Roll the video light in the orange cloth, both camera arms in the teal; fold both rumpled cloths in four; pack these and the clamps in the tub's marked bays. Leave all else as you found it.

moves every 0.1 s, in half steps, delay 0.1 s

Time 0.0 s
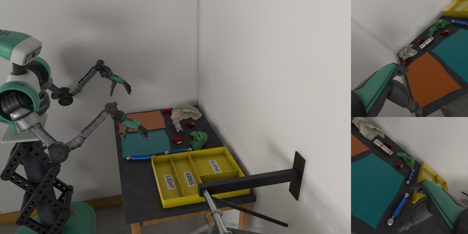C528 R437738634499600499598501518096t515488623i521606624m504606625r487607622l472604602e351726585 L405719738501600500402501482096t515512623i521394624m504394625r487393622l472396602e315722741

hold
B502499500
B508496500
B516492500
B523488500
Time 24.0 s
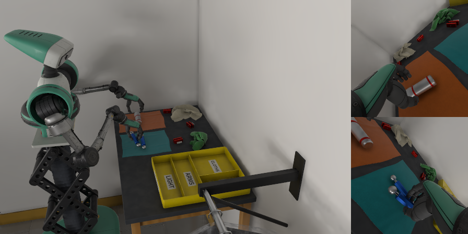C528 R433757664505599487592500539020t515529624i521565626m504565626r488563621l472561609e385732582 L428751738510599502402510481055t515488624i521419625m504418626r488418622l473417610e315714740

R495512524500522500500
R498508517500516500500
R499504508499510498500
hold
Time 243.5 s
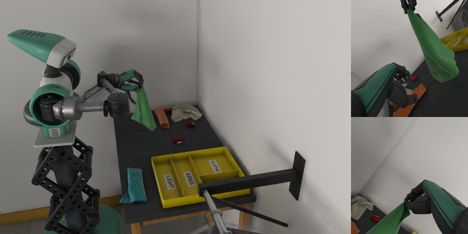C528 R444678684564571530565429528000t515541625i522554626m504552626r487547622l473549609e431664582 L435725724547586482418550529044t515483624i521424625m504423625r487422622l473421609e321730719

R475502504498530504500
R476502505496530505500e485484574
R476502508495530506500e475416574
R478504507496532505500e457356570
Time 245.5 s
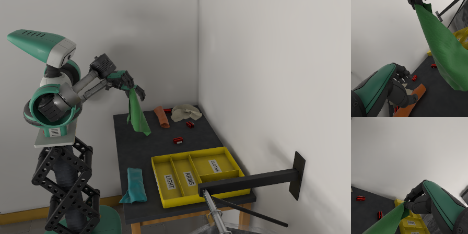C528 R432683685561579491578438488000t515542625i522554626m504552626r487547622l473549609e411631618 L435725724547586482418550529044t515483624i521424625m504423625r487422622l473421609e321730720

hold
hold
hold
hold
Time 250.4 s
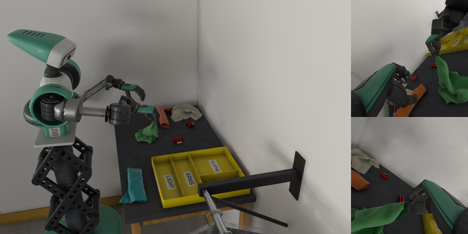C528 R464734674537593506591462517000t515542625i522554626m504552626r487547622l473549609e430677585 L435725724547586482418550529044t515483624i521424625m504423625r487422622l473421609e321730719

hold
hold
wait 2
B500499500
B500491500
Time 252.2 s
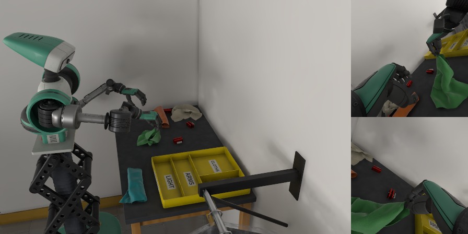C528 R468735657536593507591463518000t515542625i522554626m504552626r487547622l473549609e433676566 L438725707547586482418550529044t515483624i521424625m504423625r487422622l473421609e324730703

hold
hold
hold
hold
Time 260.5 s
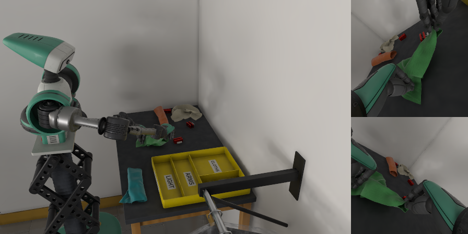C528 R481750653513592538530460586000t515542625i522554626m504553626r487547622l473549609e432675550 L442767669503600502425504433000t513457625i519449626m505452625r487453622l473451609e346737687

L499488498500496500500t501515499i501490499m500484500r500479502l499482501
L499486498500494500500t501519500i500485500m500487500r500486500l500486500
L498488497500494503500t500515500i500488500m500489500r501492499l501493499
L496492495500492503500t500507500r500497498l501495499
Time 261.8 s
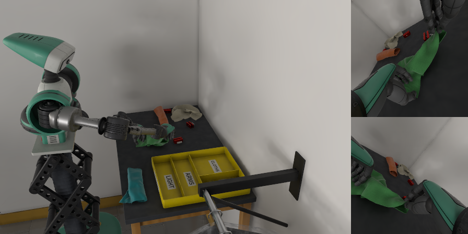C528 R481750653513592538530460586000t515542625i522554626m504552626r487547622l473549609e432675550 L439764666502600502433503426027t515474625i521433626m504432626r487432621l473430609e348736687

L498512504
L499522506
L499518506
L500506503
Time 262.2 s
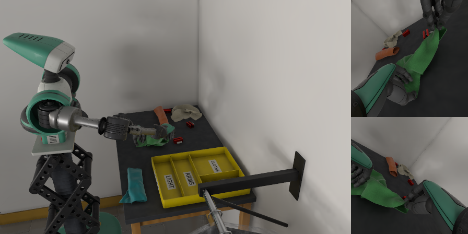C528 R481750653513592538530460586000t515542625i522554626m504552626r487547622l473549609e432675550 L439767667502600502433503426027t515474625i521433626m504432626r487432621l473430609e348736687

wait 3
L500502500
L500504500i500499500
hold
hold
L500504500i501498500
hold
hold
Li500498500
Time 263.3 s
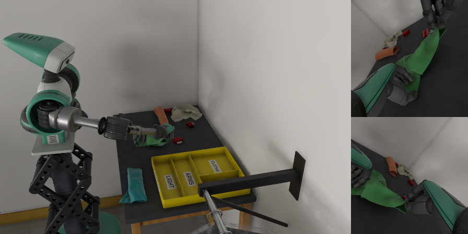C528 R481750653513592538530460586000t515542625i522554626m504552626r487547622l473549609e432675550 L439767667502600502433503426027t515474624i521433625m504432625r487432621l473430609e347736687

L500504500t500494500i500503500m500506500r500504500l500505500
L500506500498500501500
Lm500506500r500504500l500505500
L499506498498500504500t500495500i500503501m500506500r500504500l500505500
Lt500495500i500503501m500505500r500504500l500505500
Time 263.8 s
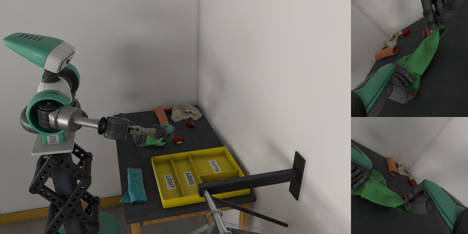C528 R481750653513592538530460586000t515542625i522554626m504552626r487547622l473549609e432675550 L439767667502600502433502426017t515469625i521436625m504438625r487436621l473435609e347736687

Lt500495500i500504500m500506500r500504500l500505500
L498506501t500495500i500506500m500506500r500504500l500505500
Lt500495500i500506500m500506500r500505500l500505500
Lt500495500i500505500m500506500r500505500l500505500
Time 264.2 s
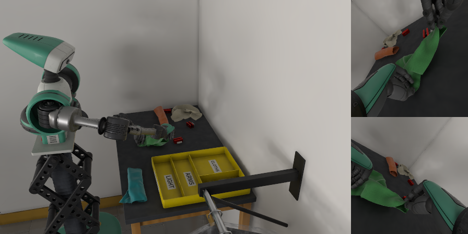C528 R481750653513592538530460586000t515542625i522554626m504552626r487547622l473549609e432675550 L439767667501600501433502426004t515463625i521441626m504446626r487441621l472442609e348736687

Lt500495500i500506500m500506500r500505500l500505500
Lt500494500i500506500m500505500r500505500l500505500
Lt500494499i500506499r500505500l500505500
L499506498t500494499i500506498r500505500
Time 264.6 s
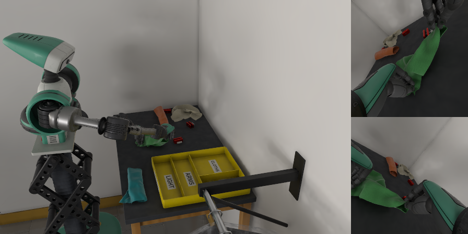C528 R481750653513592538530460586000t515542625i522554626m504552626r487547622l473549609e432675550 L439767667501600501433502426000t515458625i521448626m503452626r487448622l472448609e348736687

Lt501493497i499505498m501503498r500505500
Lt501487494i499507497m501504497
Lt502482492i498510496m501505497
hold
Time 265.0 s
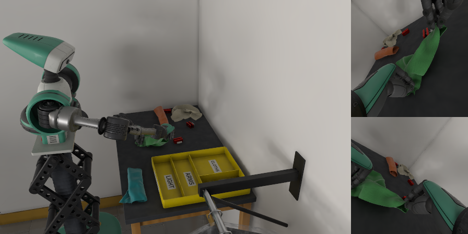C528 R481750653513592538530460586000t515542625i522554626m504552626r487547622l473549609e432675550 L439767667501600501433501426000t514456624i521449625m504454625r487453622l472451609e348736687

Li499510496
hold
hold
L499506498
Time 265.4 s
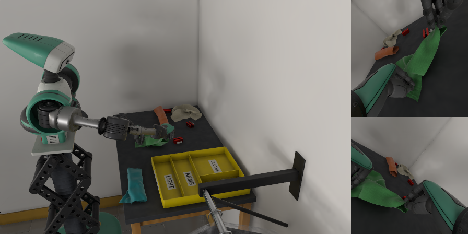C528 R481750653514592538530460586000t515542625i522554626m504552626r487547622l473549609e432675550 L439767667501600501433501426000t514455624i522449626m504453625r487453622l472451609e348736687

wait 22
L499504498500500500500
L499502498t502491496i499505498m500499499r500495501l499496501
L500500500t501508500i500492500m500492499r499485502l498486501
L500498500t500522501i501482500m500477500r500477501l500479500
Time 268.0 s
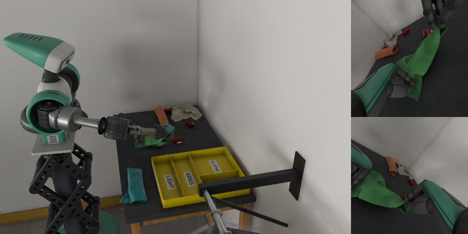C528 R481750653513592538530460586000t515542625i522554626m504552626r487547622l473549609e432675550 L439767667501600501433502426000t515455624i522448626m504453625r487452622l472450610e347736687

L500496500502500499500t500524501i499480500m500480501r500477500l500482500
Li498481500m500485501r501488499l501490499
L499496498502502499500t500507500i499491499m500493500r501495499l501493499
L500494500i500499500
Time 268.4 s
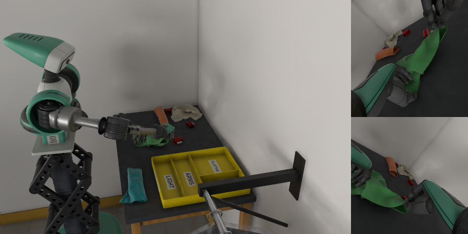C528 R481750653513592538530460586000t515542625i522554626m504552626r487547622l473549609e432675550 L439767667502600502433502426035t515478624i521426626m504430625r487427622l472428610e347736687

L500494500
L500494500
L500494500502500499500
L500494500
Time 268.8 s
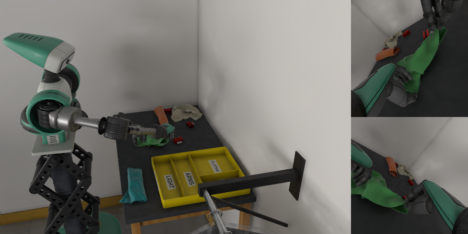C528 R481750653513592538530460586000t515542625i522554626m504552626r487547622l473549609e432675550 L439766667502600502432503426037t515479624i521427626m504428625r488426622l473424609e347736687

L499496498
L499496498
hold
hold
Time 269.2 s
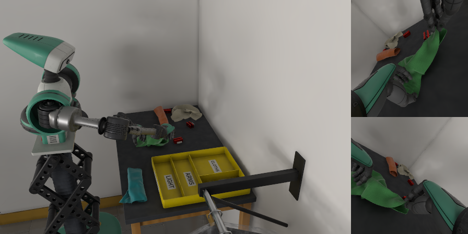C528 R481750653513592538530460586000t515542625i522554626m504552626r487547622l473549609e432675550 L439765667502600503432504427037t515479624i521427626m504427625r488426622l473424609e347736687

hold
L500508500500502497500
L500514500
L500514500
L500506500500502500500
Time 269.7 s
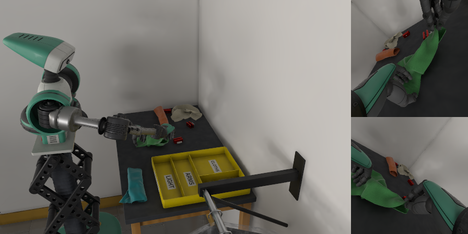C528 R481750653513592538530460586000t515542625i522554626m504552626r487547622l473549609e432675550 L439767667503600503432505427037t515479624i521427626m504427625r488426622l473424609e347736688

hold
L499500498
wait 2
L500502500
L500504500
L500504500
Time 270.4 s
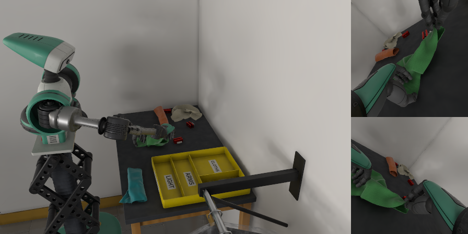C528 R481750653513592538530460586000t515542625i522554626m504552626r487547622l473549609e432675550 L439767667504600503431505428037t515479624i521427626m504427625r488426622l473424609e346736688

L500506500
Li500501499
hold
Lt501500500
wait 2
L501500504501498502500i500499501
L502496506
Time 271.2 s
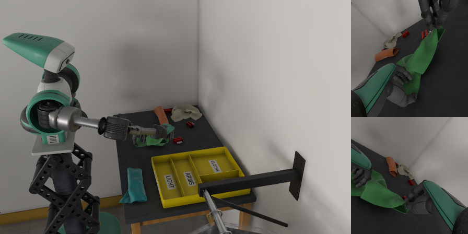C528 R481750653513592538530460586000t515542625i522554626m504552626r487547622l473549609e432675550 L439767666503600503431504428036t514479624i521428625m504428625r488426622l473424609e346736688

L502494506t501501500
hold
Lt499500500
hold
Lt500499500
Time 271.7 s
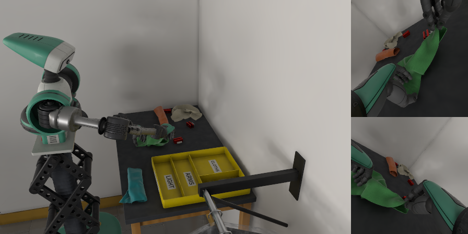C528 R481750653513592538530460586000t515542625i522554626m504552626r487547622l473549609e432675550 L439767667503600503432504427037t515479624i521427626m504427625r488426622l473424609e347736688

L501502502498500501500
L504504505
L505504506498500501500
hold
hold
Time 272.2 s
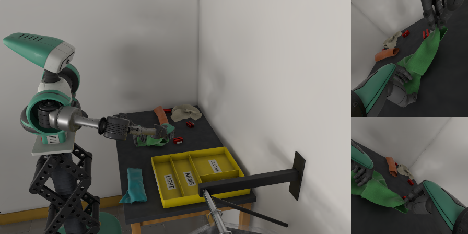C528 R481750653513592538530460586000t515542625i522554626m504552626r487547622l473549609e432675550 L440767668502600502432503427036t515479624i521427626m504427625r488426622l473424609e347736688

hold
L500502500
L500504500
hold
L500504500i500499500
L500506500
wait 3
Lt500495500i500504500m500505500r500506500l500505500
hold
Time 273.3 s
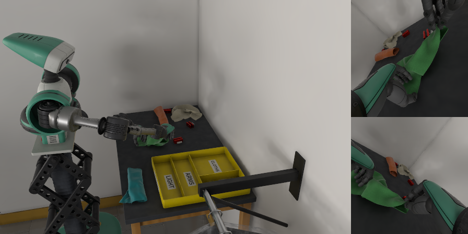C528 R481750653514592538530460586000t515542625i522554626m504552626r487547622l473549609e432675550 L440767668502600502432503427036t515479624i521428625m504428625r488427622l473425609e347736688

L500506500500500500500i500504500m500505500r500506500l500505500
Lt500496500i500504500m500505500r500506500l500505500
L497506500500500500500t500496500i500504500m500505500r500506500l500505500
Lt500496500i500504500m500505500r500506500l500505500
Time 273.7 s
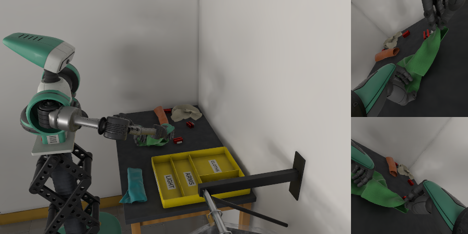C528 R481750653513592538530460586000t515542625i522554626m504552626r487547622l473549610e432675550 L440767668503600503432504427025t515473624i521432625m504435625r488435622l473432609e347736688

Lt500496500i500505500m500505500r500506500l500505500
L499508498501500502500t500496500i500505500m500505500r500506500l500505500
Lt500496500i500505500m500505500r500506500l500505500
Lt500496500i500505500m500505500r500506499l500505500
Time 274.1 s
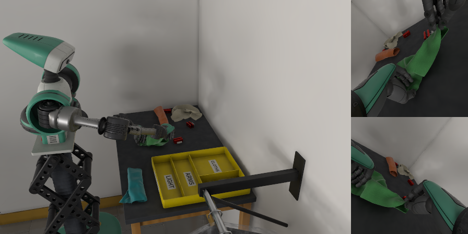C528 R481750653513592538530460586000t515542625i522554626m504552626r487547622l473549609e432675550 L440767668504600503432505427015t515469624i521436625m504441625r488443622l473438609e347736688

L497506500t500496500i500505500m500505500r500506499l500505500
Lt500495500i500506500m500505500r500506500l500505500
Lt500495500i500506500m500505500l500505500
Lt500495500i500506500m500505500r500504500l500505500
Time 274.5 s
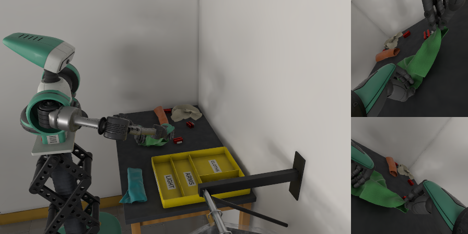C528 R481750653513592538530460586000t515542625i522554626m504552626r487547622l473549609e432675550 L440767668504600504432505427004t515464624i521441626m504447625r488450622l473444609e347736688

Lt500495500i500507500m500505500l500505500
Lt500494500i500507499m500504500l500504500
Lt500493500i500508498m500504499
Lt500492499
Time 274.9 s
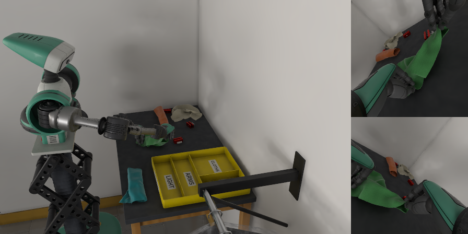C528 R481750653514592538530460586000t515542625i522554626m504552626r487547622l473549609e432675550 L440767669504600504432505427000t515461625i521447626m504450627r488453622l472450609e347736688

Lt500491497i499506498m500505498
Lt501483494i499509497m501507497
Lt502477491i499511495m501509495
L499506498m501508496
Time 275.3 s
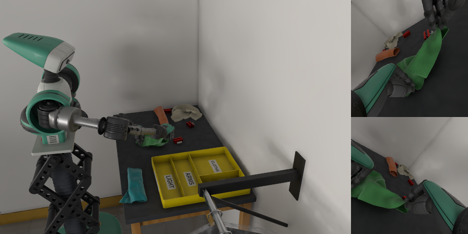C528 R481750653514592538530460586000t515542625i522554626m504552626r487547622l473549609e432675550 L440767668503600504432505427000t515460626i521452625m504450627r488453622l473451609e347736688

hold
hold
L499500498500502500500
L497492500i497509496
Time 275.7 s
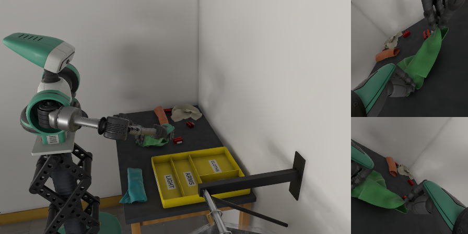C528 R481750653513592538530460586000t515542625i522554626m504552626r487547622l473549609e432675550 L440767668503600504432505427000t515459626i523453625m504450627r488453622l473451609e347736688

L497484500500504497500
L498476501502506496500
L498474501502510496500
L497474502503512498500
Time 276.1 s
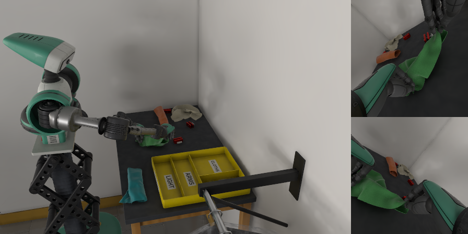C528 R481750653513592538530460586000t515542625i522554626m504552626r487547622l473549609e432675550 L440764668505600504429506429000t515459626i521451625m504450627r488453622l473451609e347736689

L497476502505512496500
L497476502505512496500
L496478505504514495500
L496478505504514495500
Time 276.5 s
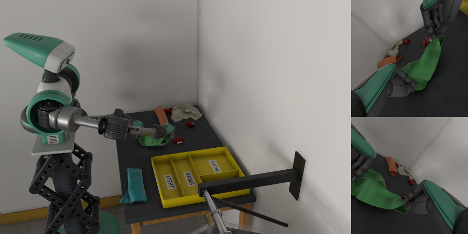C528 R481750653513592538530460586000t515542625i522554626m504552626r487547622l473549609e432675550 L439759669507600506425510435000t515459626i521451625m504450627r488453622l473451609e346735692

L498482504502510496500
L500488503502508499500
L498494501
hold
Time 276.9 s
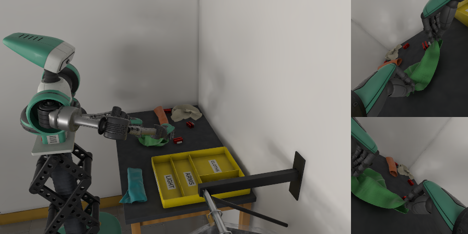C528 R481750653513592538530460586000t515542625i522554626m504552626r487547622l473549609e432675550 L439756670510599507420513442000t515459626i521451625m504450627r488453622l473451609e344734695

hold
hold
R495492494 L500488503502506496500
R490482487502502499500 L498478504502512493500
R486472481504502499500 L496466505506518491500
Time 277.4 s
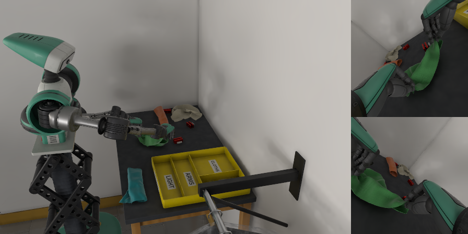C528 R480749652514591538530460586000t515542625i522554626m504552626r487547622l473549609e432675549 L439754670512599508418515444000t515459626i521451625m504450627r488453622l473451609e343734696

R480468477506502498500 L494460505504520489500
R480464477506502498500 L494456505504522489500e484482545
R479464478504502499500 L493456508504524489500
R479464478504502499500 L496456511506524488500
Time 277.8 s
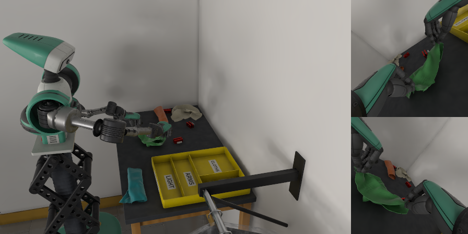C528 R477742648516590541531456584000t515542625i522554626m504552626r487547622l473549609e430673541 L438746671520597509412522457000t515459625i521451625m504450627r488453622l473451609e340732703

R477464480504502499500 L496458511506524488500
R476462481504502499500 L494458509504524489500
R474462482504502499500 L493456510504524489500
R474464482506504498500 L493458510502522489500
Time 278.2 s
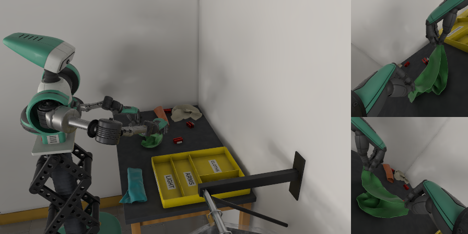C528 R472735644517588544532453582000t515542625i522554626m504553626r487547622l473549609e428669533 L437738673530595508409531474000t515459625i521451625m504450627r488453622l473451609e337726712

R475464484506504498500 L496470508501518492500
R484478489
R495490496 L500496500
R500500500500502500500
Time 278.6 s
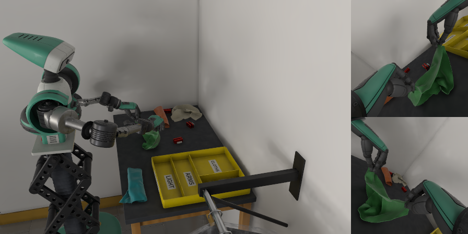C528 R468729641519587546533450580000t515542625i522554626m504553626r487547622l473549609e424668527 L437732674535593505408536483000t515459625i521451625m504450627r488453622l473451609e333721719

hold
R500502500500500500500
hold
hold
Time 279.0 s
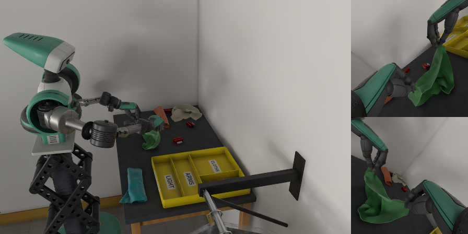C528 R468729641519587546534450580000t515542625i522554626m504553626r487547622l473549609e424668527 L437732674535593506408536483000t515459625i521451625m504450627r488453622l473451609e333721719

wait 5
R503498500 L503500500 B499500500
R506498501 L507500502 B497500500
R511500502 L511498502 B495500500
R514500502 L514498502 B492500500
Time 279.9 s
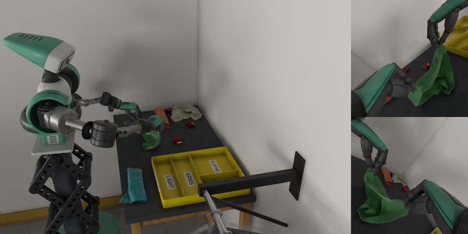C528 R469729641519587546534450580000t515542625i522554626m504553626r487547622l473549609e424668527 L437733674535594506408535483000t515459625i521451625m504450627r488453622l473451609e333721719

R517498502 L517498502 B490500500
R521498504 L521500504 B488500500
R524498505 L524498505499500498500 B487500500
R529500506 L528498507 B486500500
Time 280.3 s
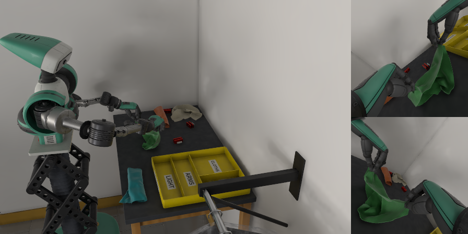C528 R468729641519587546534450580000t515542625i522554626m504553626r487547622l473549609e421668528 L437733674535594506408535483000t515459625i521451625m504450627r488453622l473451609e333722717

R529500506 L529498506 B485500500
R530500507 L532498506e528500501 B484500500
R532498506 L532500506 B483500500
R532498506 L532500506 B483500500
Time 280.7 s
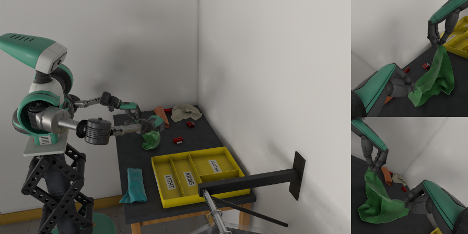C528 R469729641519587546534450580000t515542625i522554626m504553626r487547622l473549609e417667531 L437732674535593505408536483000t515459625i521451625m504450627r488453622l473451609e332723715

R532498506 L532498506 B483500500
R532500506 L532498506 B483500500
R532500506 L530498507 B484500500
R528500504 L526500505 B486500500
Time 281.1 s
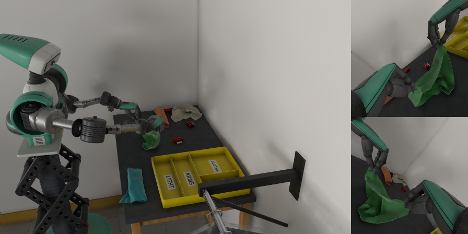C528 R468729641519587546534450580000t515542625i522554626m504553626r487547622l473549609e412667534 L437732674535593505408536483000t515459625i521451625m504450627r488453622l473451609e330723713

R525498504 L524498505 B487500500
R524500505 L522500503 B489500500
R519500506 L520500503 B490500500
R514500502 L514500502 B493500500
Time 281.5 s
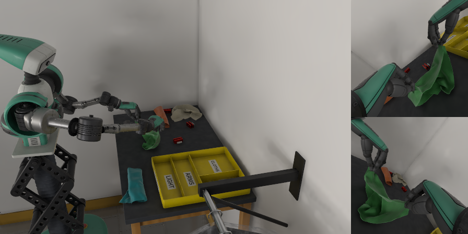C528 R468729641519587546534450580000t515542625i522554626m504553626r487547622l473549609e408667536 L437732674535593505408536483000t515459625i521451625m504450627r488453622l473451609e329724711

R508500501 L510500503 B495500500
R507500500 L507498502 B497500500
hold
hold
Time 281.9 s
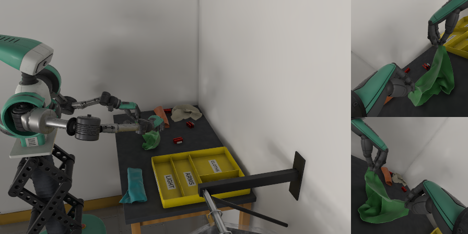C528 R468729641519587546534450580000t515542625i522554626m504553626r487547622l473549609e407667537 L437732674536593506408536483000t515459625i521451625m504450627r488453622l473451609e328724710

hold
R495490496502502499500 L501490504500506497500
R488478491502504499500 L502478509501512494500
R482464489503506498500 L502464513501520492500
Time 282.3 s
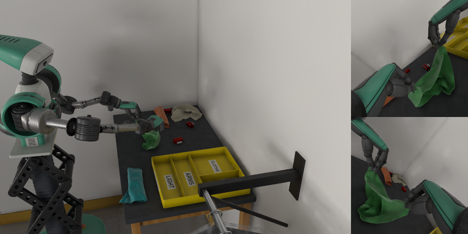C528 R468728641520586546534450579000t515542625i522554626m504553626r487547622l473549609e406667537 L437731675537593505408537485000t515459625i521451625m504450627r488453622l473451609e328723711

R476458488506508498500 L504456515502524489500
R472454486506508498500 L505450516500526487500
R472452486504508499500 L504448515500526487500
R472450486503508498500 L501446514500526487500
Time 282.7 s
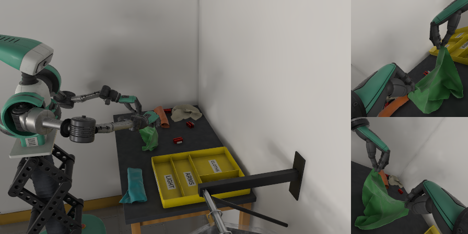C528 R463720638524585548538447576000t515542625i522554626m504553626r487547622l473549609e404664530 L438722678544590499410544501000t515459625i521451625m504450627r488453622l473451609e326718718

R470452487505508496500 L498446511500526487500
R469450488508510497500 L496444511498524487500
R466448488508510497500 L496442511496524485500
R463446488508512497500 L496440511496524485500
